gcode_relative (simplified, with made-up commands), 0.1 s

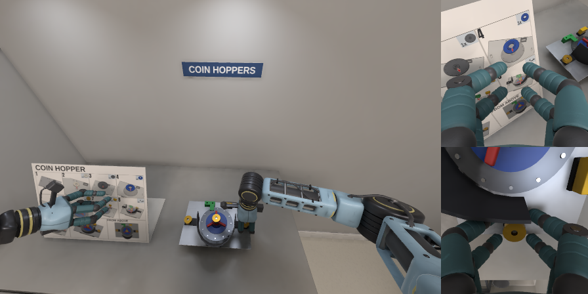R 406 -128 66, 0 -1 -100, 99 -16 0, 32, tips 19 -24 131, 19 24 131, -19 23 131, -19 -25 131. L 443 333 227, 62 -53 -57, -64 -76 0, 18, tips 18 17 130, 19 -17 131, -19 -17 131, -19 17 131. Base. Camera 139 -6 664, 77 -9 -63, -11 -99 0

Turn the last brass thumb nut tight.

T1 G91 G1 X-1.5 Y-16.2 Z0.2 A0.0 B0.0 C0.0 S30.2
T2 G91 G1 X-0.3 Y-0.5 Z0.3 A0.0 B0.0 C0.0 S18.4
